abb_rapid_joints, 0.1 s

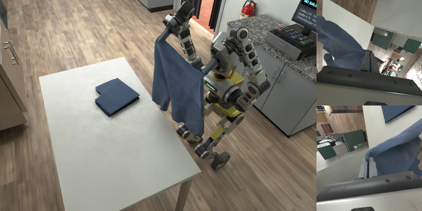R joints 160 19 -99 54 -74 99 -54, 429 -156 1341, 77 -1 -64, -64 1 -77, 3. L joints 157 21 -89 52 -82 105 -59, 421 184 1351, 77 -1 -64, 64 0 77, 2. Torso joints 232. Base. Camera 1056 706 1937, -41 -56 -72, -82 57 3
T_ROB_R: MoveAbsJ [160.0,19.0,-98.9,54.2,-74.2,99.3,-54.3], vmax, fine, tool0;
T_ROB_R: g_MoveTo 3.0;
T_ROB_L: MoveAbsJ [156.7,21.4,-88.9,51.5,-81.7,105.1,-58.7], vmax, fine, tool0;
T_ROB_L: g_MoveTo 1.8;
Set_torso [231.8];
Set_base [0.0,0.0,0.0];

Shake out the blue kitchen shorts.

T_ROB_R: MoveAbsJ [160.1,19.0,-98.9,54.3,-74.3,99.2,-54.3], vmax, fine, tool0;
T_ROB_R: g_MoveTo 0.0;
T_ROB_L: MoveAbsJ [156.8,21.4,-88.9,51.5,-81.7,105.1,-58.6], vmax, fine, tool0;
T_ROB_L: g_MoveTo 0.0;
